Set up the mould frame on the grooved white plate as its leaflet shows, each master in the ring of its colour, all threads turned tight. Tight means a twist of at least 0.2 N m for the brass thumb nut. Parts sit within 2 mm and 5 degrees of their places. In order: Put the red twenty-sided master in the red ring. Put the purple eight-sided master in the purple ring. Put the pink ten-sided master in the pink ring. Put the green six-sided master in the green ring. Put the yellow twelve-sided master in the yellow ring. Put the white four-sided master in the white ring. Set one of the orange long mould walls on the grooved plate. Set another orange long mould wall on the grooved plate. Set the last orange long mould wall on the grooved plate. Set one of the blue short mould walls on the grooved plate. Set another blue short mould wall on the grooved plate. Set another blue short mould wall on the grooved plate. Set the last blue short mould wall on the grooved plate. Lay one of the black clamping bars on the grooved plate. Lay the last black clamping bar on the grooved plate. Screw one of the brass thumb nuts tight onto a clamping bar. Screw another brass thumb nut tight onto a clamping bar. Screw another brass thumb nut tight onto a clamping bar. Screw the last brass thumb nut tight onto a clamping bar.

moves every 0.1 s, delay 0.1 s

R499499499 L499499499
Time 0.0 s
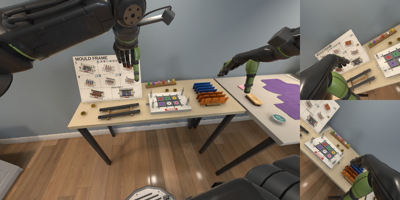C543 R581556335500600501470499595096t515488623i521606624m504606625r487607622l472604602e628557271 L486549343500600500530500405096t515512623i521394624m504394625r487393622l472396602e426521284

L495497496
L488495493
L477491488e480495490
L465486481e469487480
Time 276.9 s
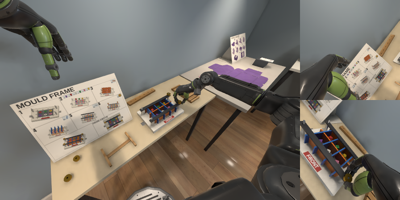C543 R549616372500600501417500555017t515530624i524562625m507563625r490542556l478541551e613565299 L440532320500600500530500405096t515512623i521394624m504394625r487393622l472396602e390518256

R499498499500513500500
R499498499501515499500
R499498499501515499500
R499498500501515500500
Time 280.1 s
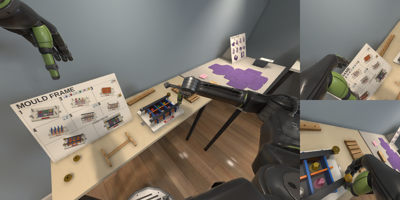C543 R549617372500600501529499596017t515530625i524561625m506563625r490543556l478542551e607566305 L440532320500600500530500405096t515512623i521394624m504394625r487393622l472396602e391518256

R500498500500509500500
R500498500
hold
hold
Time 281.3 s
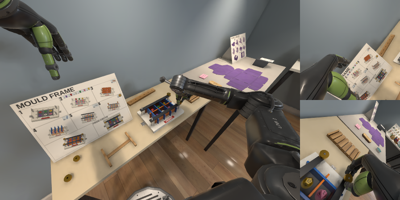C543 R549617371501600501568499574016t512531624i524561625m506563626r490543556l478542551e598569312 L441533319500600500530500405096t515512623i521394624m504394625r487393622l472396602e391518256

R501497499500501500500
hold
R500498499500501500500
R500498499500506500500e495497504
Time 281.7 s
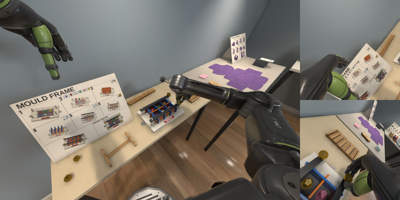C543 R549616371501600501569499573016t514531624i524561625m505563625r490543556l478542551e597570313 L441532319500600500530500405096t515512623i521394624m504394625r487393622l472396602e391517255

R500498499500512500500
R500498499501514499500
R500498499501513499500
R501498499500508500500
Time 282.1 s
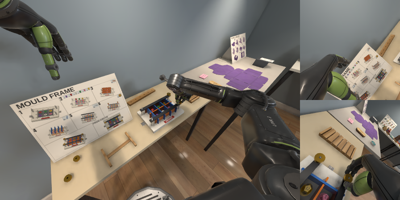C543 R549617371501600501580498561016t514531624i525561625m505563625r490543556l478542551e594569315 L441533319500600500530500405096t515512623i521394624m504394625r487393622l472396602e391518255

hold
Rt511531486i496484493
hold
Rt509524491i497488495m500489495
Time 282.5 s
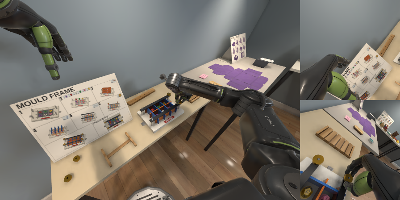C543 R549617371501600501582499557016t514531624i524561625m505563625r490543556l478542551e593570315 L441533319500600500530500405096t515512623i521394624m504394625r487393622l472396602e391518255

R501497499499501500500t503508498i499496499m500496499
Rt500499500i501501500m500501500
Rt499497500i500503500m500503500
R500497499500497500500t500496500i500505500m500505500
